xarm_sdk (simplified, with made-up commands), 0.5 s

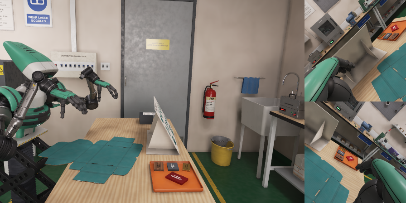R 470 -215 270, 26 3 -97, 96 9 26, 96, tips 15 -12 123, 21 106 124, 4 106 125, -13 107 122, -28 104 102. L 473 197 268, 25 -2 -97, -96 9 -25, 96, tips 15 12 123, 21 -106 124, 4 -106 125, -12 -107 122, -28 -104 102. Base. Camera 1011 -1155 546, -17 97 -20, 98 18 3
right.set_servo_cartesian([470.4, -214.7, 270.5, 165.0, -0.1, 95.3])
right.set_gripper_position(850)
right.move_thumb(15.0, -12.1, 123.1)
right.move_index(21.1, 105.7, 124.2)
right.move_middle(4.0, 106.4, 125.3)
right.move_ring(-12.5, 106.7, 121.6)
right.move_little(-28.1, 104.4, 102.2)
left.set_servo_cartesian([473.1, 196.6, 268.3, -165.6, -0.1, -95.1])
left.set_gripper_position(850)
left.move_thumb(15.1, 12.0, 123.1)
left.move_index(21.1, -105.7, 124.2)
left.move_middle(4.0, -106.2, 125.3)
left.move_ring(-12.5, -106.9, 121.5)
left.move_little(-28.1, -104.4, 102.2)
base.move(0.0, 0.0, 0.0)

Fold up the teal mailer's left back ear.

right.set_servo_cartesian([469.5, -213.4, 271.1, 164.9, 0.0, 95.3])
right.move_thumb(14.9, -12.0, 123.1)
right.move_index(21.1, 105.6, 124.2)
right.move_ring(-12.6, 106.7, 121.6)
right.move_little(-28.1, 104.3, 102.2)
left.set_servo_cartesian([472.2, 197.8, 268.5, -165.5, -0.2, -95.1])
base.move(42.3, -55.3, 0.2)
